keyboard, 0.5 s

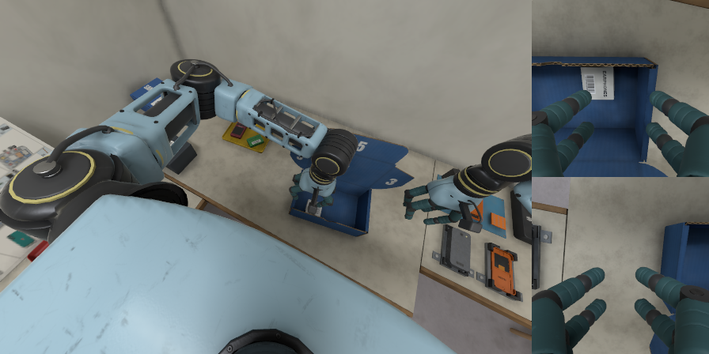R 398 456 129, -4 99 -12, -95 0 31, 29, tips 19 -23 131, 19 22 131, -19 23 131, -19 -23 131. L 128 496 193, 0 100 1, -94 0 33, 55, tips 19 36 131, 19 -36 131, -19 -36 131, -19 36 131. Base. Head 29 63. Camera 602, 0 89 45, 100 0 0

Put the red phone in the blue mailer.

L> a104 r5 w69 z4 thumb 0 1 0 index 0 -1 0 middle 0 -1 0 ring 0 1 0
